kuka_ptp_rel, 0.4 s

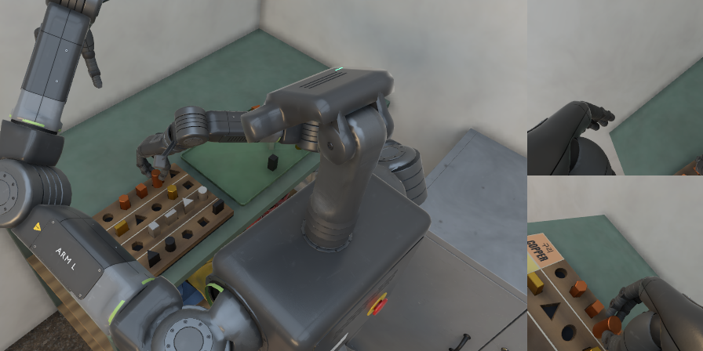R joints 59 26 -65 99 39 -75 42, 514 -41 121, 0 0 -100, 93 37 0, 16, tips 16 33 124, 24 63 124, 6 64 125, -10 42 56, -22 42 51. L joints 97 10 -52 73 50 -107 46, 566 50 454, 0 0 -100, -100 0 0, 96, tips 15 12 123, 21 -106 124, 4 -106 125, -13 -107 122, -28 -104 102. Torso joints 369. Base. Camera -172 323 992, 44 -49 -75, -69 -72 7

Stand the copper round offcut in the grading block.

R: PTP_REL {A1 3.26, A2 -15.16, A3 -2.79, A4 -14.63, A5 -3.20, A6 1.25, A7 0.78}
R: GRIP(0.7)
L: PTP_REL {A1 -0.04, A2 0.03, A3 0.00, A4 0.13, A5 0.00, A6 -0.03, A7 0.06}
